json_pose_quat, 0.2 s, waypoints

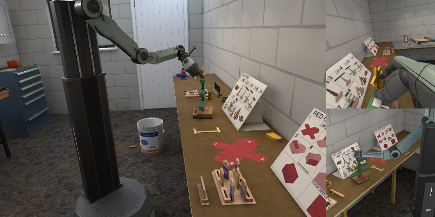R 325 628 285, 55 37 -75, 57 -82 1, 13, tips 20 33 148, 21 77 150, 8 54 75, -13 52 67. Base. Camera 1334 -640 601, -71 63 -32, 68 73 -6
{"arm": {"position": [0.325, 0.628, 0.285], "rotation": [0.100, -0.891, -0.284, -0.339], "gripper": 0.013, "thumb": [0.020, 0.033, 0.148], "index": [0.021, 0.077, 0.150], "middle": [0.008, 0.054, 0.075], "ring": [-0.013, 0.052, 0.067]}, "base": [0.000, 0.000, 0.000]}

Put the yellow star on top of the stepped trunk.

{"arm": {"position": [0.325, 0.628, 0.284], "rotation": [0.100, -0.892, -0.284, -0.338], "gripper": 0.014, "thumb": [0.020, 0.032, 0.148], "index": [0.021, 0.078, 0.150]}}
